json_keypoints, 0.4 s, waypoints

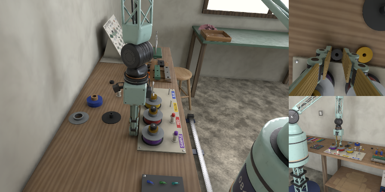R 468 -325 26, 0 0 -100, 0 -100 0, 27. Base. Camera 435 312 610, 0 -84 -55, -100 -4 6
{"arm": {"points": [467.1, -324.9, 146.3, 467.6, -301.3, 26.3, 467.6, -348.3, 26.3]}, "base": [0.0, 0.0, 0.000]}

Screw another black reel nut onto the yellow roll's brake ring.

{"arm": {"points": [447.1, -374.6, 215.3, 439.8, -356.9, 95.3, 454.3, -392.5, 95.3]}, "base": [0.0, -0.1, 0.000]}
